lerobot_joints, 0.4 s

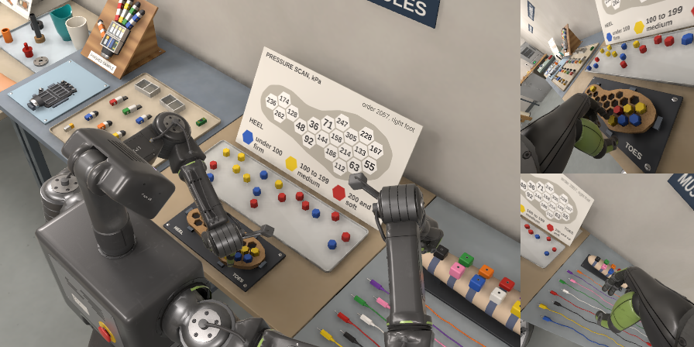R joints 108 72 -78 111 -91 94 -139, 424 -333 358, -18 3 -98, 98 -2 -18, 38, tips 15 21 124, 24 73 125, 6 73 125, -10 40 66, -21 39 59. L joints 80 15 -114 119 61 -108 169, 339 98 51, 0 1 -100, -50 -86 -1, 21, tips 15 -23 124, 15 -75 127, 7 -43 74, -10 -40 66, -21 -39 60. Torso joints 467. Base. Camera -285 -708 1373, 48 51 -71, 70 -71 -4
{"right_j1.pos": 107.6, "right_j2.pos": 72.2, "right_j3.pos": -78.0, "right_j4.pos": 111.2, "right_j5.pos": -90.8, "right_j6.pos": 94.0, "right_j7.pos": -139.4, "right_grip.pos": 39, "right_thumb_x.pos": 15.0, "right_thumb_y.pos": 20.7, "right_thumb_z.pos": 124.1, "right_index_x.pos": 23.7, "right_index_y.pos": 73.3, "right_index_z.pos": 125.2, "right_middle_x.pos": 6.3, "right_middle_y.pos": 73.4, "right_middle_z.pos": 125.4, "right_ring_x.pos": -9.6, "right_ring_y.pos": 40.0, "right_ring_z.pos": 65.6, "right_little_x.pos": -21.2, "right_little_y.pos": 38.8, "right_little_z.pos": 59.3, "left_j1.pos": 80.4, "left_j2.pos": 14.8, "left_j3.pos": -114.3, "left_j4.pos": 118.7, "left_j5.pos": 61.1, "left_j6.pos": -108.4, "left_j7.pos": 169.2, "left_grip.pos": 22, "left_thumb_x.pos": 15.0, "left_thumb_y.pos": -23.3, "left_thumb_z.pos": 123.9, "left_index_x.pos": 15.1, "left_index_y.pos": -75.1, "left_index_z.pos": 127.0, "left_middle_x.pos": 6.6, "left_middle_y.pos": -43.1, "left_middle_z.pos": 74.3, "left_ring_x.pos": -9.7, "left_ring_y.pos": -40.0, "left_ring_z.pos": 66.0, "left_little_x.pos": -21.5, "left_little_y.pos": -39.2, "left_little_z.pos": 59.6, "t1.pos": 466.8, "forward.pos": 0.0, "left.pos": 0.0, "turn_left.pos": 0.0}

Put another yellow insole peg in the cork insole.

{"right_j1.pos": 107.6, "right_j2.pos": 72.5, "right_j3.pos": -78.0, "right_j4.pos": 111.5, "right_j5.pos": -90.8, "right_j6.pos": 93.9, "right_j7.pos": -139.3, "right_grip.pos": 39, "right_thumb_x.pos": 15.0, "right_thumb_y.pos": 20.8, "right_thumb_z.pos": 124.1, "right_index_x.pos": 23.5, "right_index_y.pos": 73.9, "right_index_z.pos": 125.0, "right_middle_x.pos": 6.2, "right_middle_y.pos": 73.5, "right_middle_z.pos": 125.1, "right_ring_x.pos": -9.6, "right_ring_y.pos": 40.3, "right_ring_z.pos": 65.3, "right_little_x.pos": -21.0, "right_little_y.pos": 38.9, "right_little_z.pos": 59.0, "left_j1.pos": 85.8, "left_j2.pos": 22.4, "left_j3.pos": -117.5, "left_j4.pos": 118.7, "left_j5.pos": 55.9, "left_j6.pos": -100.5, "left_j7.pos": 155.3, "left_grip.pos": 20, "left_thumb_x.pos": 14.9, "left_thumb_y.pos": -23.4, "left_thumb_z.pos": 123.9, "left_index_x.pos": 15.2, "left_index_y.pos": -71.2, "left_index_z.pos": 125.9, "left_middle_x.pos": 6.6, "left_middle_y.pos": -43.1, "left_middle_z.pos": 74.4, "left_ring_x.pos": -9.8, "left_ring_y.pos": -40.2, "left_ring_z.pos": 65.7, "left_little_x.pos": -21.0, "left_little_y.pos": -39.2, "left_little_z.pos": 59.3, "t1.pos": 468.3, "forward.pos": 0.0, "left.pos": 0.0, "turn_left.pos": 0.0}
